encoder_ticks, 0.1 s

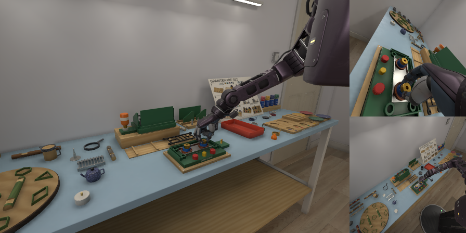R joints 12 71 -49 104 59 -26 1, 393 -289 54, 0 0 -100, 85 52 0, 13, tips 8 28 103, 22 50 104, 5 57 105, -9 36 47, -18 35 43. Torso joints 752. Base. Camera 143 316 355, 52 -80 -29, -84 -55 -1
2187,2851,1489,3229,2719,1758,2060,13,8,28,103,22,50,104,5,57,105,-9,36,47,-18,35,43,752,0,0,2048

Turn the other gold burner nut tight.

2189,2850,1492,3227,2716,1754,2065,0,25,55,89,18,39,99,4,36,95,-9,35,47,-18,34,43,752,0,0,2048
